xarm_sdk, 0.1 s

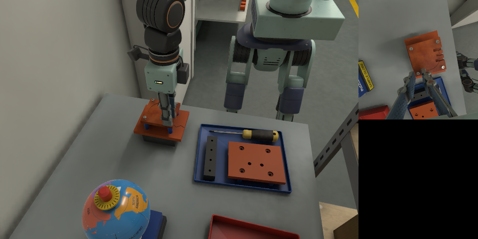R 486 -345 123, 0 -1 -100, -99 10 -1, 20. Base. Camera 902 -241 589, -65 -12 -75, -14 99 -3
arm.set_servo_cartesian([485.5, -344.7, 122.9, -179.7, -0.6, -95.8])
arm.set_gripper_position(123)
base.move(0.0, 0.0, 0.0)

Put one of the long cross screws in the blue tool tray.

arm.set_servo_cartesian([485.5, -344.7, 115.9, -179.7, -0.6, -95.8])
base.move(-0.1, 0.0, 0.0)
